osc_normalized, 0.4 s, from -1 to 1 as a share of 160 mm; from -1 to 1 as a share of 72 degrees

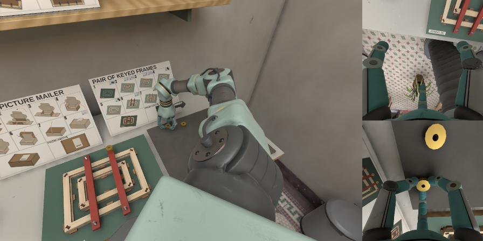R 387 -624 26, 0 0 -100, -32 95 0, 22, tips 0 -18 146, 17 10 146, -16 9 146. L 444 85 345, 0 0 -100, 0 -100 0, 142, tips 0 82 147, 71 -41 147, -71 -41 147. Base. Head -65 44. Camera 60 -77 685, 30 -65 -70, -91 -42 0

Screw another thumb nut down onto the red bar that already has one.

[-0.011, 0.086, 0.409, 0.000, 0.000, 0.063, 0.89, 0.000, 0.000, 0.000, 0.000, 0.000, 0.000, 0.000, 0.000, 0.000, 0.000, 0.000, 0.000, 0.000, 0.000, 0.000, -1.00, 0.000, 0.000, 0.000, 0.000, 0.000, 0.000, 0.000, 0.000, 0.000, 0.000, 0.000, 0.000, 0.000, 0.000]
